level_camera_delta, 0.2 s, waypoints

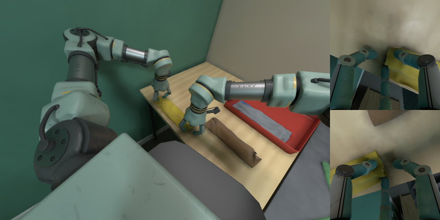R 122 464 268, 0 100 1, -33 1 -95, 38, tips 0 -27 147, 22 13 147, -24 14 147. L -33 461 487, -8 99 15, 100 8 -1, 37, tips 0 27 147, 23 -13 147, -23 -13 147. Base. Camera 481, 0 77 64, 100 0 0

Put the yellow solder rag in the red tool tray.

R499501500499500500490t500506500i495497500m504497500 L500501499500500500490t500495500i495503500m505503500 B500500500
